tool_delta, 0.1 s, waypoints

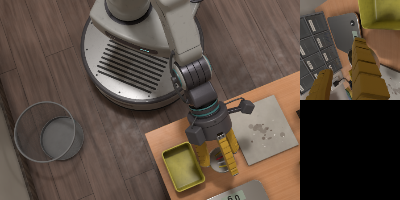R 161 787 24, 35 59 -73, -26 81 53, 65. Camera 1656, -2 98 21, 100 2 0

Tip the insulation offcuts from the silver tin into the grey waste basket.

R600506483500517512461
